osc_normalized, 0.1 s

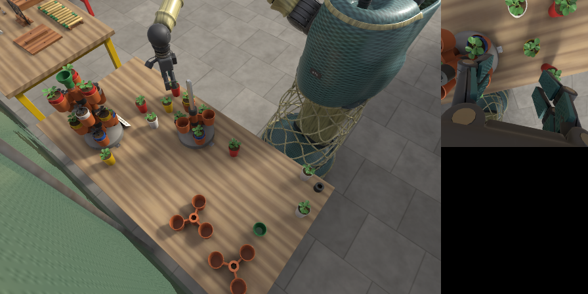R 705 -419 261, 1 1 -100, -35 -94 -1, 74. Base. Camera 1062 401 1129, -32 -39 -86, -78 63 0

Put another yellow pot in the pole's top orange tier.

[0.027, -0.061, -0.126, 0.019, 0.047, -0.012, -0.31, 0.000, 0.000, 0.000]
